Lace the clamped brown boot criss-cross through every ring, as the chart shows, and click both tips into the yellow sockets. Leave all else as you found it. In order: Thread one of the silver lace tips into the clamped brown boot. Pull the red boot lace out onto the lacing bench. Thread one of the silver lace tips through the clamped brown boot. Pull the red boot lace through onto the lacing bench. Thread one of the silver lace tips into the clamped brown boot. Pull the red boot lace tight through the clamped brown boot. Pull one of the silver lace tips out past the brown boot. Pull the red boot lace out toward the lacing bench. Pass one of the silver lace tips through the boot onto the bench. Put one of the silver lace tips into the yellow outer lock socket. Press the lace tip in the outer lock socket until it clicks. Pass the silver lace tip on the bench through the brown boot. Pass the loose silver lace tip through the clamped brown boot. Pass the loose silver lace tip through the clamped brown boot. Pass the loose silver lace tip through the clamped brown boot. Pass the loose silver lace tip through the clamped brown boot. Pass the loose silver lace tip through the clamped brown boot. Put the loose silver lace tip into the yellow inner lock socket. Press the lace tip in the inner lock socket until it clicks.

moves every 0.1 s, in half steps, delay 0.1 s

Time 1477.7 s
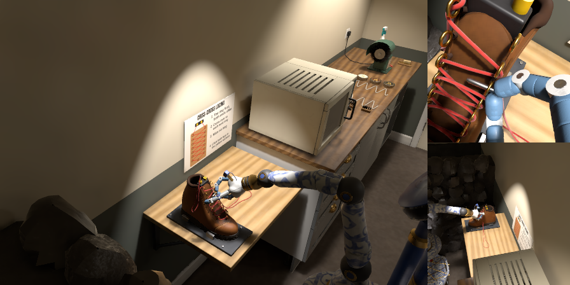C533 R512766562422556527543518588061t500402635i509498631m492499631e626707504

R500500498495490503500i498500499m502500499
R500500498493488506500i501500500m499500500
R502498500493488506500t500499500i501500500m499501500
R504496499493488506500i502501500m498501500
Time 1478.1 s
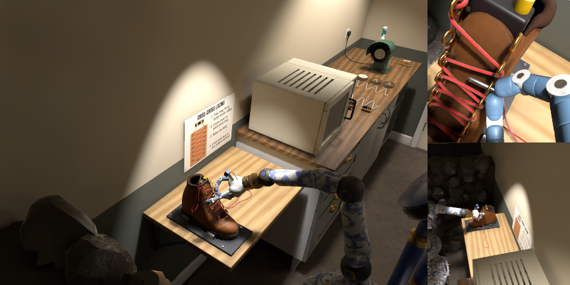C533 R512766562419555521538521590061t500402635i509499631m491499631e627707506

R504494499493488506500i502501500m497502500
R507494496495490503500t500507506i510509501m489509501
R511492495497494503500t500512509i519516503m480515504
R515490494t500513509i524519513m476518514
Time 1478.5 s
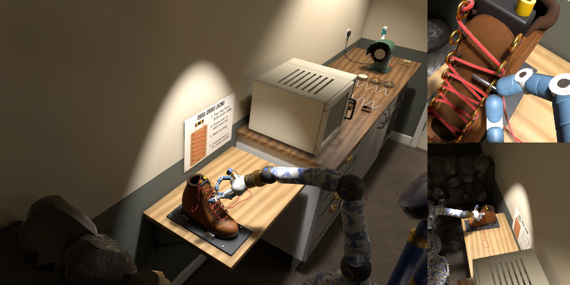C533 R512765561416553512530526592066t500402636i512501632m488502631e628707508

R518488496500498500500t500510506i530521514m470520514
R517488494504494501500i533521511m467521511
R516492496507490504500t500504502i528517504m472518504
R512494499514482509500i524514500m477514500
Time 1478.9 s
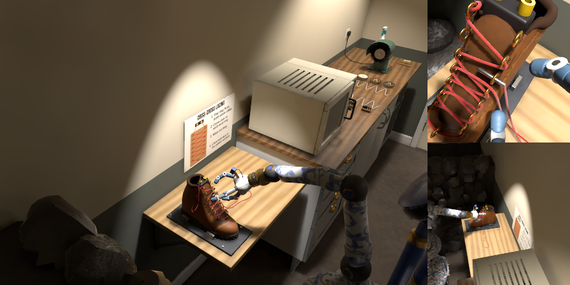C533 R516763560415552510527526593108t500416645i544524646m456524646e630706506

R511498502521474511500i514509499
R509500502521474511500
R509500502517480512500
R506500501517482510500
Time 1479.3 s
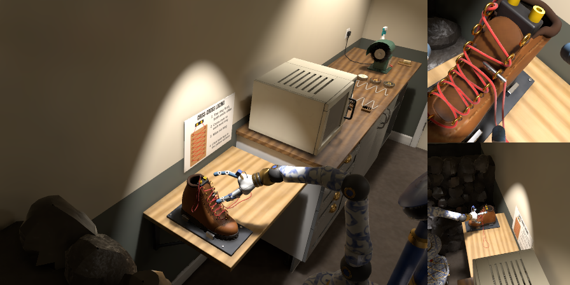C533 R518762560411545503511515598141t500418646i567538647m434538647e632706508

R506500501517482510500m499501500
R506500501517482510500
R507500503517484512500
R506500501517486512500
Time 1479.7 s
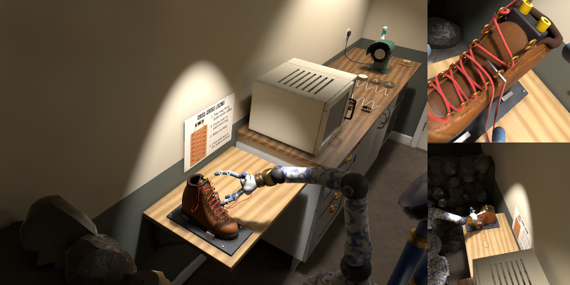C533 R519762560408538497498504600142t500418646i567539647m432539647e632707510

R506500501517486512500
R506500501517486512500
R507502503518486514500
R507502503518486514500
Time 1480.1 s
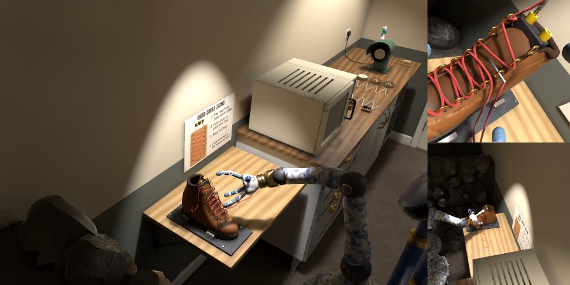C533 R520761560405530492488490599142t500418646i567539646m432539647e632708513

R506500501518486514500
R508500500521486518500
R509500502523486521500
R507500503521488518500e502510526
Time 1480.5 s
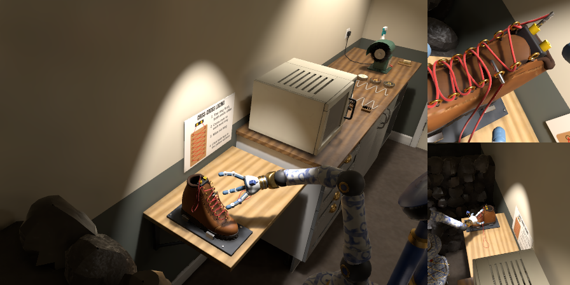C533 R522761560403521486480475595142t500418646i567539646m432539647e631709517

R504500499513492511500
hold
R500500500502498501500
hold
